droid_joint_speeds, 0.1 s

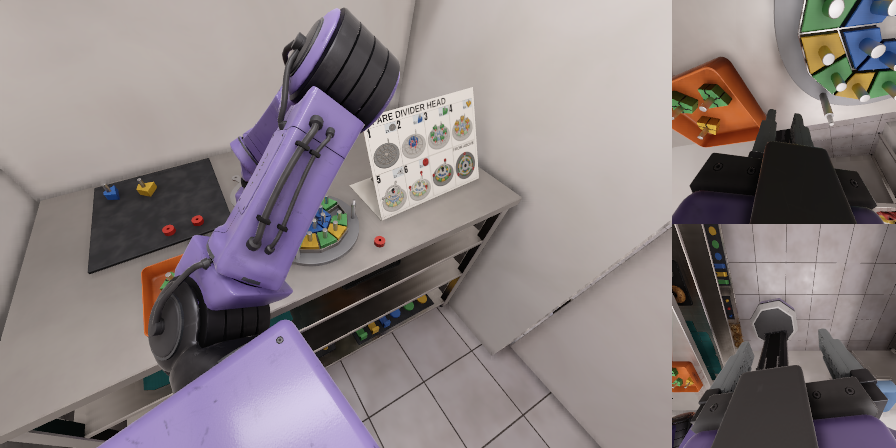R joints 151 45 66 107 -3 -123 99, 388 -171 385, 0 0 -100, 0 -100 0, 94. L joints 134 4 -62 120 61 -68 -23, 230 511 105, -18 -19 -96, 76 -65 -1, 24. Torso joints 734. Base. Head 52 48. Camera 99 62 629, 41 53 -74, 79 -62 0

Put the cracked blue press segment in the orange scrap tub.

[0.02, 0.00, 0.00, -0.01, 0.02, -0.02, 0.01, 0.00, -0.15, -0.07, 0.34, -0.59, -0.02, -0.23, 0.41, 0.75, -0.006, 0.000, 0.000, 0.00, 0.00, 0.00]
